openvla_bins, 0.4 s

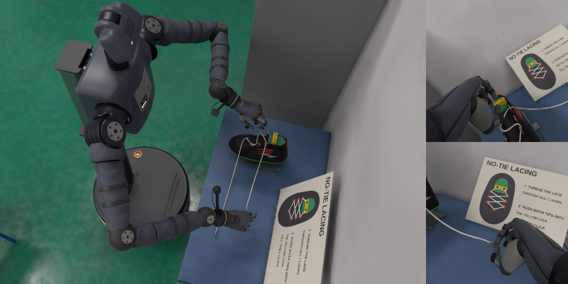R 132 286 1654, 30 10 95, 94 13 -31, 0, tips 18 37 106, 19 53 108, 6 44 68, -10 42 60, -22 41 55. L 173 -50 1650, 36 70 62, -86 -2 51, 4, tips 17 -33 107, 18 -62 108, 6 -43 74, -10 -40 66, -21 -39 59. Base. Camera 1637, 4 -49 -87

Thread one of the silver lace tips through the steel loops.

128 128 128 128 128 128 1 128 128 128 128 128 128 128 128 128 128 128 128 128 128 128 128 128 128 128 128 128 11 128 128 128 128 128 128 128 128 128 128 128 128 128 128 128 128 128 128
